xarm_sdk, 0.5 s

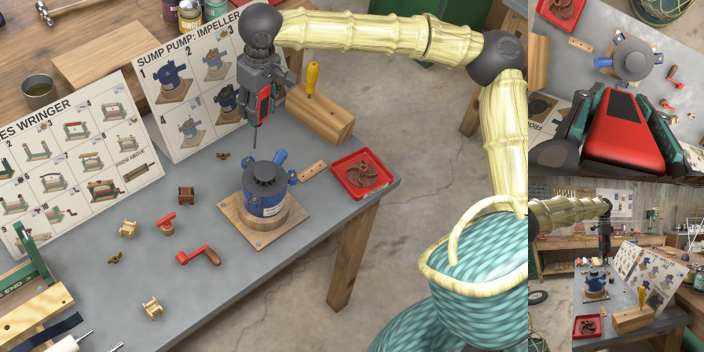R 741 -36 313, 0 1 -100, -24 97 1, 42. Base. Camera -73 480 1371, 49 -33 -80, -52 -85 3
arm.set_servo_cartesian([740.9, -36.3, 312.6, 179.2, 0.0, -165.9])
arm.set_gripper_position(317)
base.move(0.0, 0.0, 0.0)

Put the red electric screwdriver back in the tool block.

arm.set_servo_cartesian([770.3, -150.8, 284.1, 179.2, -0.2, -165.9])
arm.set_gripper_position(241)
base.move(-0.2, 0.0, 0.0)
